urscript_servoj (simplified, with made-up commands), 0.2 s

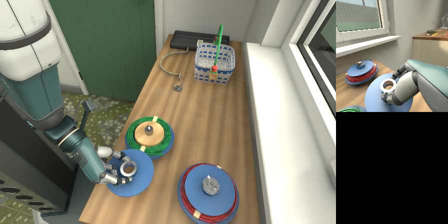R joints 39 87 122 -84 61, 387 -215 98, 71 11 -70, 12 -99 -3, 23, tips 15 20 124, 15 72 125, 6 44 66. Torso joints 880. Camera 471 -427 552, 8 66 -75, 99 -10 1
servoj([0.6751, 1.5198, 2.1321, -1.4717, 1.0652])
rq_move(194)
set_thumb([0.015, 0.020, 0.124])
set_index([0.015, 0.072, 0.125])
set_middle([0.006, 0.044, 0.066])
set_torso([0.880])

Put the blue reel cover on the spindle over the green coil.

servoj([0.5492, 1.4388, 2.2193, -1.4536, 1.1003])
rq_move(234)
set_thumb([0.016, 0.036, 0.121])
set_index([0.017, 0.055, 0.122])
set_middle([0.006, 0.045, 0.063])
